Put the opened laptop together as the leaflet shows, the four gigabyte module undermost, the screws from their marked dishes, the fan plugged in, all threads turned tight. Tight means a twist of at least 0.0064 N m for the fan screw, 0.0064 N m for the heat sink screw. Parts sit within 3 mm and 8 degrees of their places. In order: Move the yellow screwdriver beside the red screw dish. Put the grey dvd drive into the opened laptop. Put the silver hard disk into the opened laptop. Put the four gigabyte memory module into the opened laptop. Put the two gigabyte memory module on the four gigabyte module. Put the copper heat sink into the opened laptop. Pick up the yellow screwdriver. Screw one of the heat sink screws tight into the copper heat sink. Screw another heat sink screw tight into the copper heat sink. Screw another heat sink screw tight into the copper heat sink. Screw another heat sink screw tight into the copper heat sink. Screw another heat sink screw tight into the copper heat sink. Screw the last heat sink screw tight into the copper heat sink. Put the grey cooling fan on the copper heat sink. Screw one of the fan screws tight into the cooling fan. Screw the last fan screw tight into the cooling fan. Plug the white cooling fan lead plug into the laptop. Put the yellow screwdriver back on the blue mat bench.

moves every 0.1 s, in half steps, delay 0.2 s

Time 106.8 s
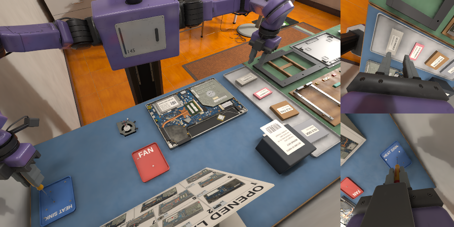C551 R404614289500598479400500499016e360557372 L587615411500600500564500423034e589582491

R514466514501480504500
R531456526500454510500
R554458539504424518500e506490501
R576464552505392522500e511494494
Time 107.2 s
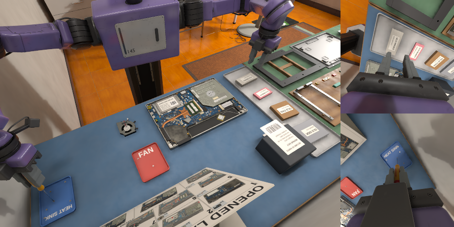C551 R405613290500598478400500496016e360557373 L587615411500600500564500423034e589582491

R591472561505370526500e517494489
R599478567507356528500e522494485
R603480569507350528500e528490483
R605484572507346528500e531496478
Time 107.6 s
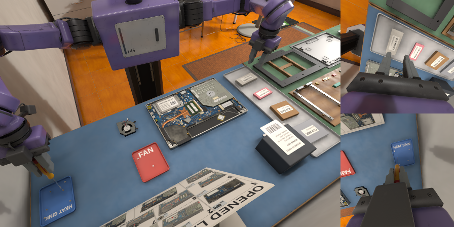C551 R414607296500598480414490451016e361556372 L587615411500600500564500423034e589582491

R607486571505346526500
R607490571507344525500
R607490571506344523500
R607492571506344521500e551500470
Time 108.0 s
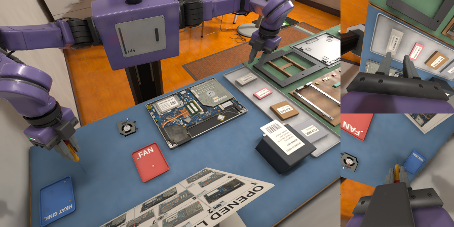C551 R430604307500599484478484404016e365554369 L587615411500600500564500423034e589582491

R607492571506344521500e554508468
R607494571506344518500e560512466
R607496571506344518500e567514465
R607496571505344516500e572516466
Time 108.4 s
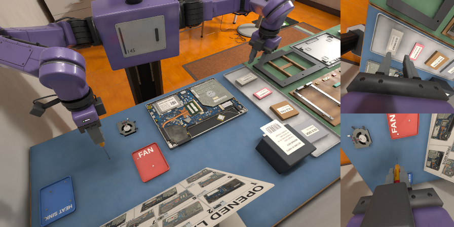C551 R447603318500599487557489419016e373554365 L587615411500600500564500423034e589582491

R607498574507344515500e578518467
R608498573506344513500e582524468
R608500573507344512500e586528470
R608502573506344511500e593534473
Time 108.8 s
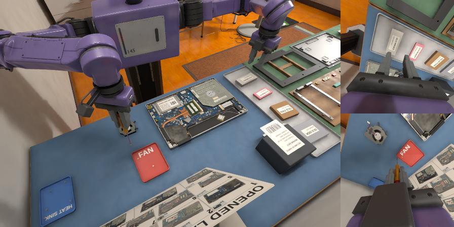C551 R463602329500600490599499487016e384556359 L587615411500600500564500423034e589582491

R605502572507344509500e597538477
R607504574506344508500e603544482
R605506572506344508500e605550488
R605508572507344505500e610554495
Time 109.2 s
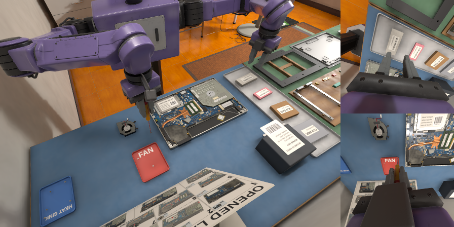C551 R480602340500600494576504565016e398560355 L587615411500600500564500423034e589582491

R604512571507346505500e609554503
R596516567507358502500e604556510
R585520560506374501500e595558514
R567524549504400499500
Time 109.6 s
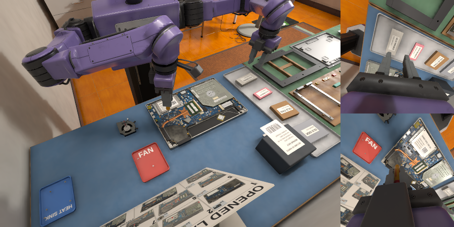C551 R496603351500600497504503600016e415568354 L587615411500600500564500423034e589582491

R548526536503424500500
R529530521502452499500
R516528510
R507520505
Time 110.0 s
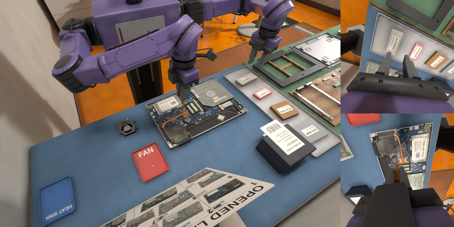C551 R508607359500600500447500585016e428576356 L587615411500600500564500423034e589582491

R501512502
hold
hold
hold
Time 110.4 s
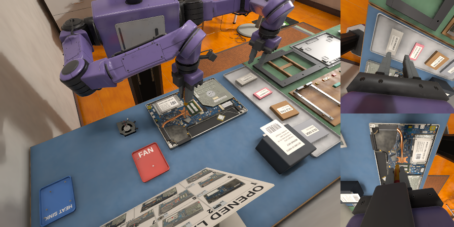C551 R510610360500600500437500578016e430580356 L587615411500600500564500423034e589582491

hold
R500502500
hold
R500504500
R498504501
R498504501
hold
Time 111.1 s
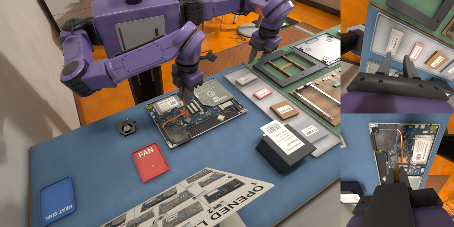C551 R510611360500600500438500578016e429580356 L587615411500600500564500423034e589582491

R500502500
hold
hold
hold
hold
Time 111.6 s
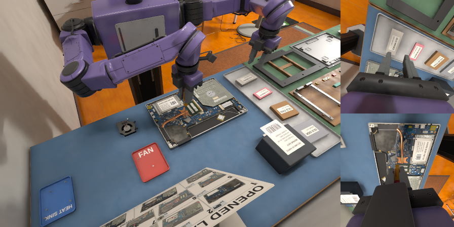C551 R510611360500600500438500578016e429580356 L587615411500600500564500423034e589582491

R500502500
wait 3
R500498500
R500494500
R497490500
R493490498
R493492498
hold
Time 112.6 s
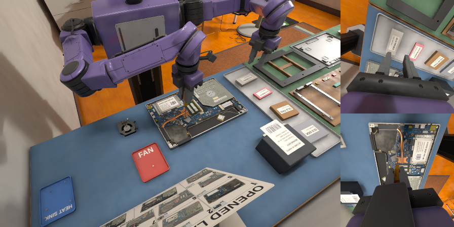C551 R510611360500600500438500578016e429580356 L587615411500600500564500423034e589582491

hold
hold
R503506500
R505514503500508500500
R505514503500548500500e503496500
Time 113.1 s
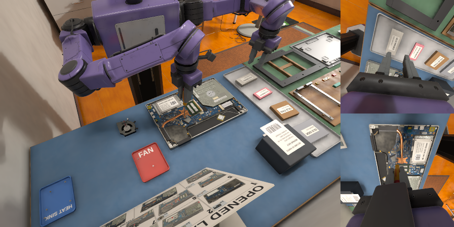C551 R509610360500600500438500578016e429579356 L587615411500600500564500423034e589582491

R504510502500596500500e497474500
R503506500500636500500e492454499
R502504499500654500500
R500504497500662500500e487436503
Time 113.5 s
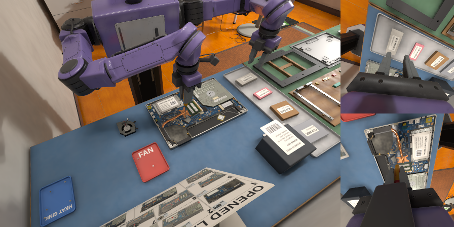C551 R510612360500600500461500592016e429579356 L587615411500600500564500423034e589582491

R500504497500666500500
R499504498500666500500e489436509
R499504498500668500500
R499504498500666500500e494438515
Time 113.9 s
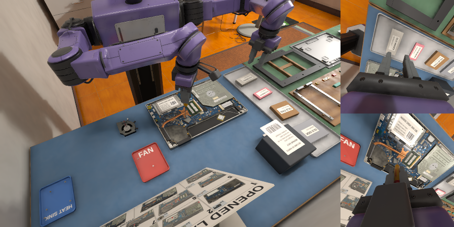C551 R510612360500600500543500590016e427569356 L587615411500600500564500423034e589582491

R499504498500666500500
R499504498500666500500e496438521
R497504500500666500500
R497504500500668500500e501438527
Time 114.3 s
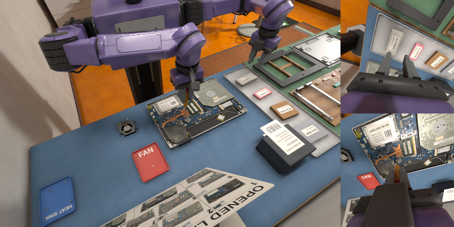C551 R510612360500600500597500525016e426559358 L587615411500600500564500423034e589582491

R497504500500666500500
R498504501500666500500
R498504501500666500500e512438541
R498504501500666500500
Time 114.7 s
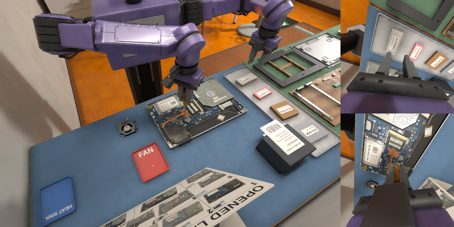C551 R509612360500600500581500441016e426549362 L587615411500600500564500423034e589582491

R498504501500666500500e517444548
R498504501500666500500
R501504502500666500500e523448555
R501504502500668500500
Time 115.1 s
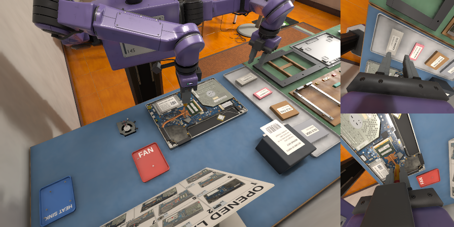C551 R509612360500600500507500400016e427539369 L587615411500600500564500423034e589582491

R501504502500668500500
R501504502500666500500e532460564
R501504502500666500500
R501504502500666500500
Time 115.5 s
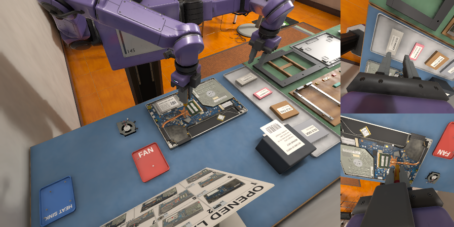C551 R509612360500600500428500431016e431531378 L587615411500600500564500423034e589582491

R502504499500666500500e533478558
R502504499500666500500e523488535
R502504499500666500500e515496519
R502504499500666500500e513496520
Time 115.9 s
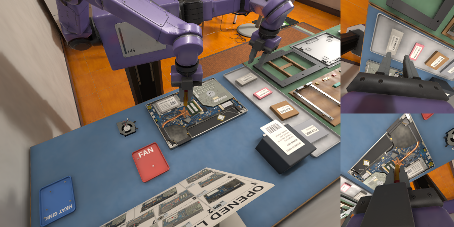C551 R510612360500600500401500511016e436526388 L587615411500600500564500423034e589582491

R502504499500658500500e511498517
R500504500500618500500
hold
R500504500500530500500
